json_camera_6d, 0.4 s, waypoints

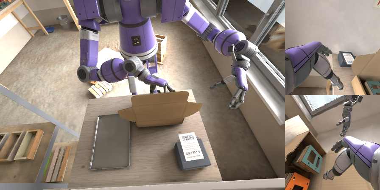R 100 20 634, 23 92 31, 95 -14 -28, 80, tips 15 -1 124, 24 94 125, 7 94 125, -10 40 66. L 350 6 566, -57 67 48, -29 -71 64, 96, tips 15 12 123, 21 -106 124, 4 -106 125, -13 -107 122. Base. Camera 690, -10 -57 -81
{"right": {"position": [0.100, 0.020, 0.634], "rotation": [0.214, -0.355, 0.910, 0.950, -0.141, -0.278], "gripper": 0.080, "thumb": [0.015, -0.001, 0.124], "index": [0.024, 0.094, 0.125], "middle": [0.007, 0.094, 0.125], "ring": [-0.010, 0.040, 0.066]}, "left": {"position": [0.350, 0.006, 0.566], "rotation": [-0.767, -0.230, -0.599, -0.290, -0.708, 0.644], "gripper": 0.096, "thumb": [0.015, 0.012, 0.123], "index": [0.021, -0.106, 0.124], "middle": [0.004, -0.106, 0.125], "ring": [-0.013, -0.107, 0.122]}, "base": [0.000, 0.000, 0.000]}

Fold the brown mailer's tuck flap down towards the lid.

{"right": {"position": [0.061, -0.012, 0.583], "rotation": [0.448, -0.582, 0.679, 0.763, -0.147, -0.630], "gripper": 0.080, "thumb": [0.015, -0.001, 0.124], "index": [0.024, 0.095, 0.125], "middle": [0.007, 0.095, 0.125], "ring": [-0.010, 0.040, 0.066]}, "left": {"position": [0.350, 0.006, 0.566], "rotation": [-0.767, -0.230, -0.599, -0.290, -0.708, 0.644], "gripper": 0.096, "thumb": [0.015, 0.012, 0.123], "index": [0.021, -0.106, 0.124], "middle": [0.004, -0.106, 0.125], "ring": [-0.013, -0.107, 0.122]}, "base": [0.000, 0.000, 0.000]}
